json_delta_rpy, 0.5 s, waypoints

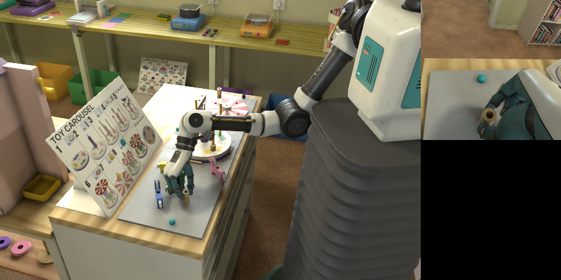R 508 -94 847, -22 31 -93, 81 59 0, 7, tips 15 31 125, 16 62 126, 6 44 73, -10 40 65, -21 39 59. Base. Camera 539 750 1652, -10 -81 -58, -99 13 0

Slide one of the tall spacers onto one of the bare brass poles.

{"arm": {"position": {"x": 0.9, "y": -0.9, "z": 10.2}, "grip": 0.00, "thumb": {"thumb_x": 0.6, "thumb_y": 3.8, "thumb_z": -1.0}, "index": {"index_x": 0.4, "index_y": -3.4, "index_z": -1.0}, "middle": {"middle_x": 0.0, "middle_y": 0.0, "middle_z": -3.0}, "ring": {"ring_x": 0.0, "ring_y": 1.0, "ring_z": -2.7}, "little": {"little_x": 0.1, "little_y": 0.0, "little_z": -2.4}}, "base": {"forward": 0.2, "left": 0.1, "turn_left": 0.0}}
